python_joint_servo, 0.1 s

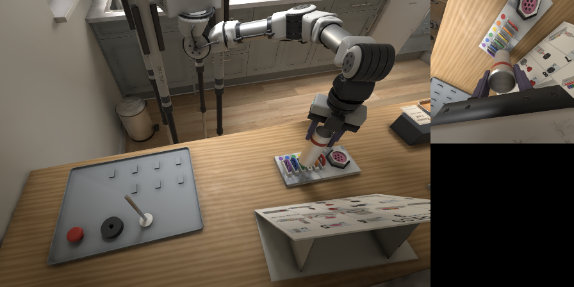R joints -56 104 82 84 77 100 -158, 787 116 1099, 0 0 -100, 80 61 -1, 48. Torso joints 685. Base. Camera 979 -298 1533, -56 27 -78, 45 89 -1
arm.servo_j([-0.969, 1.811, 1.425, 1.469, 1.339, 1.739, -2.759])
arm.gripper.move(0.048)
torso.move(0.685)
base.move(0.000, 0.000, 0.000)

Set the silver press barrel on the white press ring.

arm.servo_j([-1.002, 1.806, 1.443, 1.360, 1.360, 1.745, -2.770])
arm.gripper.move(0.043)
